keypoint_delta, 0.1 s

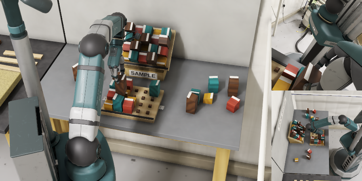R -115 1107 1335, 15 99 -9, -38 -2 -92, 22, tips 15 21 124, 15 71 125, 7 45 63. Base. Camera 1270, -3 66 75, 100 4 0

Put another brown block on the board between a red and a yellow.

R500527500494499487506500514t501516496i502484496m500500500
